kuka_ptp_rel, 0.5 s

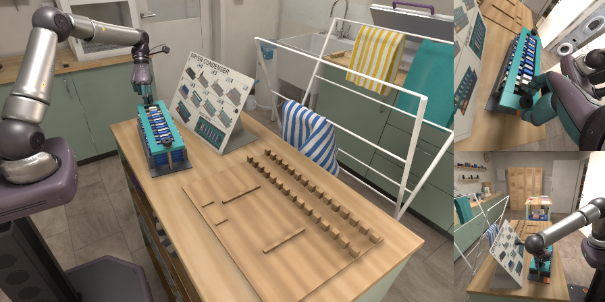R joints -55 49 -22 63 -4 101 144, 467 292 132, 0 0 -100, -31 -95 0, 39, tips 14 19 124, 24 73 125, 6 74 125, -10 41 59, -22 40 53. Torso joints 727. Base. Camera 285 -803 639, 36 72 -59, 90 -44 0

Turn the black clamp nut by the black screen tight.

PTP_REL {A1 -2.81, A2 -16.25, A3 5.95, A4 25.91, A5 -24.09, A6 -36.04, A7 -31.58}
GRIP(38.9)
SET_thumb({thumb_x 0.9, thumb_y 1.7, thumb_z 0.3})
SET_ring({ring_x 0.1, ring_y -0.4, ring_z 3.4})
SET_little({little_x -0.3, little_y -0.1, little_z 2.3})
